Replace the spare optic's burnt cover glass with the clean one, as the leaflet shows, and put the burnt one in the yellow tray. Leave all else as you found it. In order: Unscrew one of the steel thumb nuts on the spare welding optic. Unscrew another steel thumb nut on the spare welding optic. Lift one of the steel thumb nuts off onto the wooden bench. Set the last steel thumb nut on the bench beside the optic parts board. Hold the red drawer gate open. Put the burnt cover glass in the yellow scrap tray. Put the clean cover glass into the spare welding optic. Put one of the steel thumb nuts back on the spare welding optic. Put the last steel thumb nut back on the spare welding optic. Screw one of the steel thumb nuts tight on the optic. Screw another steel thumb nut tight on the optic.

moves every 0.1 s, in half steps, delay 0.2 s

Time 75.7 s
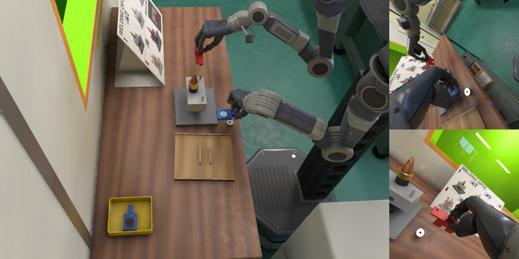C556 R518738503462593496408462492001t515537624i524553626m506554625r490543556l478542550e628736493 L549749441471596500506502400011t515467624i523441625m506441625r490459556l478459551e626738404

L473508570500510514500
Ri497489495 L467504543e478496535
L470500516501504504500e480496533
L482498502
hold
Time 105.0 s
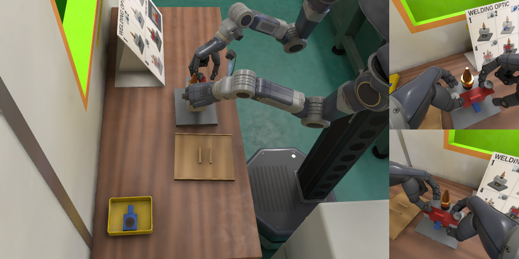C556 R522738471504589455401499489039t516524624i526575626m508582628r490540566l479539560e607735521 L516738445496589545600500508037t524482625i524430625m506430625r490460566l478461560e612731429

R460498457m500498500e441478528 L543500551t499497499
R494498420i500499500 L507500584t500499500
R521498447m500501500 L484498565
R535502489498498500500t515508501i500501500m500501500 L476500519502504498500t501501500i501509499
R521502519498486502500t509507500 L484500486500486500500m501506499e492494517
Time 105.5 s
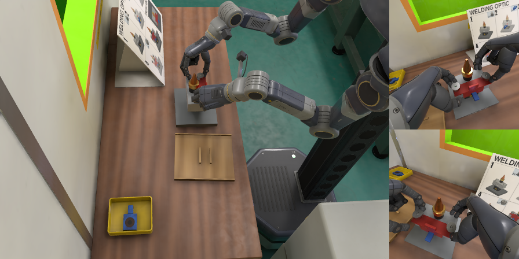C556 R514738468505590457401500490039t501515623i524569625m506569625r490540566l479539560e597731527 L523738446494590543599501511035t514476624i524426626m505425626r490460566l478461560e619734422

R507498519498470500500t502502500 L499498480500470500500e515500504
R499498510500464500500t499500500 L505498489500464500500e522502499
R498498502500462500500 L503500496500462500500e521500503
R498498498500462500500 L504500499500462500500
R498498498500466500500 L504498501500464500500m500499500
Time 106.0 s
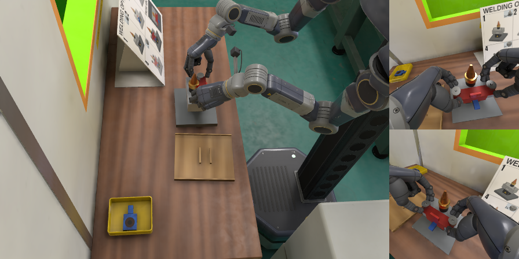C556 R517739471514590459405500468031t516524624i524570626m506570625r490540566l479539560e598731529 L520738445486590542595500531031t515476624i523431625m507431625r490460566l478461560e619733426

R502498498500478500500 L504498501500478500500
hold
hold
hold
L502500498
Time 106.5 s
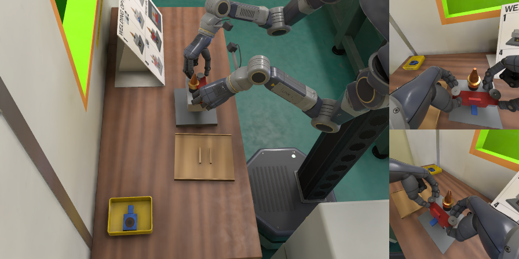C556 R517738471523590462414500449031t515524624i524570626m506570625r490540566l479539560e591727534 L520738446477590538586500551031t515476624i523431625m507430625r490460566l478461560e622732427

hold
L502500498
L501500496
hold
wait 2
Rt500508500i500491500m500492500 Lt500493500i500508500m500508500
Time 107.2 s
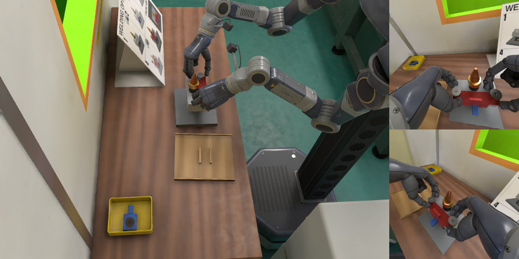C556 R517738471522590462414500449031t515524624i524570626m506570625r490540566l479539560e591727534 L520739445478590538586500550031t515476624i523431625m507430625r490460566l478461560e622732427

R502500500t500503500i500498500m500499500 Lt500499500i500501500m500501500
Rt501511498i499495499m500495499r500500498l500501498 Lt500491499i500504499m499504499r500500499l501500499
R502498500500502500500t499500500i500494500m500495500r500499500l500501500 L502500500500502500500t500502500i500505500m500505500r500500501l501500500
R502498500500516500500t500499500i500495500m500496500r500500501 L502500498500516500500i500504500m500504500r500500501
R504498499500530502500t500502500i500500499m500500499r500500501l500500501 L499500496500530500500i500504500m500504500
R506500499500538500500t501513496i499498498m500497498r500501498l500500498 L499498496500538500500t500495499i500502499m500501499
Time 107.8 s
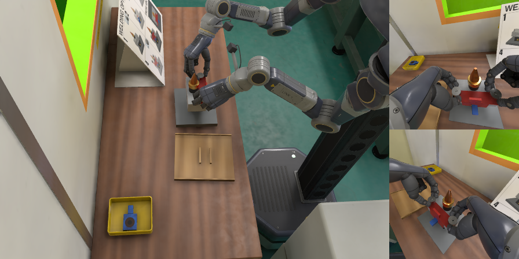C556 R517738471522590462414500450020t515529624i523564625m506564625r490540565l479539559e591727533 L520739445478590538587500550021t515472624i524436625m506435625r490460565l479461559e622732427

R506498499500538500500t502521493i499494497m500493497r500500497 L502498498500538502500t501485497i499506498m500505498r500500497l500500498
R506498499500538500500t502515496i499495499m500494498r500500497l501500497 L500498500500538502500t502478494i498510497m499508497l500500497
R504498499500538500500t503515495i499494498m500492497r500500497l501500498e523514479 L500498500500538500500i498512496m499508496r500500497
R504498499502538500500t504513497m499492497r500500497l501500498 L498498500502538500500t501480494i498514496m500509497r500500497l501499497
R504498501502538500500t505515495i499494498m499491496r500500497l500500498 L498498500502538500500t500480493r500500497
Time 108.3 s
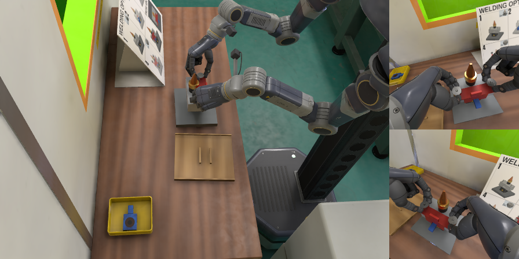C556 R517739471509590457402500481017t514532623i524562625m507565625r490540564l479540557e600732527 L520739445491590543598501519017t516470624i524437625m506440624r490460564l479461558e617733425

R504498501500538500500t507517494i499493498m499489495r500500497l500500498 L500498500500538502500t499479493m500507498r500500497l501499498
R504498501500538500500t508519494i498492498m499488495l500500498 L500498502500540502500t497478492m500505498r500500497l500500498
R504498501500538502500r500501497l500501498 L500496502500540500500
R504498501500536502500i498492497l500501498 L500496502500536500500t494478492r500499497l500500498e457480512
R504498501500524500500t510519494l500501498 L502496502500522500500
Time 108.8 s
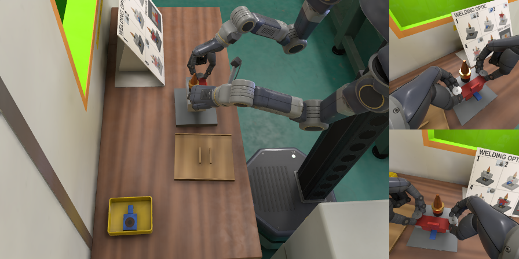C556 R518738470493590457401500516016t512532623i524562625m506565625r490540559l479540554e606735520 L519739445507590544599501483015t520470624i524438626m505443623r490460560l479460554e608731426

Rr499501499
Lt492478492m500503499r499499499l500499499
Rt512519494r499501499l500501499 Lt497478492i498516494m500505499
L502498502500500500500
Lt502480493i497517494m500506498r500499499l500499499
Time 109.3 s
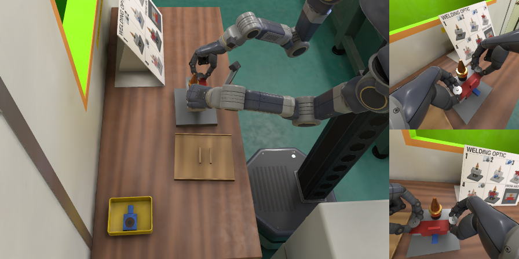C556 R518738470486590458406500533016t511533623i524562625m505564625r490542557l478541551e607736517 L519739444514590542594501467013t513468623i524437626m506443623r490459557l479460552e603728428

hold
Rt513519493i497491496r500501500
hold
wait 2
Ri498489497m500492497
Rm500493497 Lt503481493m500505498r500499500
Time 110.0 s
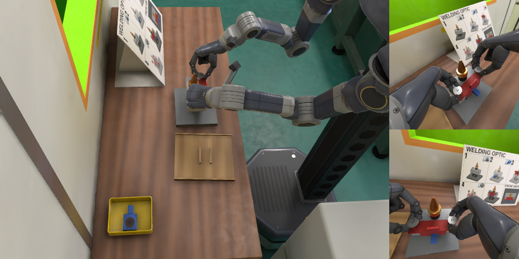C556 R518739471486590459406500533016t514532624i523563625m505562624r490543556l478542551e607736517 L519739444514590542594501467013t513468623i524437626m505443624r490458556l478458551e602728428

Rt505509498i499495499m500497499 Lt501491498i499508498m500502500
Rt500499500i500500499m499500500 L504498503t500501500i500499500m500499500r500501500
R502500498500500500500t500498500i500502500m500502500 L505500505t500502500i500498500m500498500r500501500
Rt501498500i500503500m500503500 L505500505500502500500t500502500i500497500m500497500
R504486499t501497500i500504500m500504500 L504486503t500503500i500497500m500496500
R502466504t501491500i500509500m500509500r500499502l500499502 L504468499t501508500i500492499m500488501r500501502l500501502
R508448515504496501500t501483500i501517500m501517500r500497504l500499503 L513450488496496502500t502516500i500485499m501478500r500501503l500501503
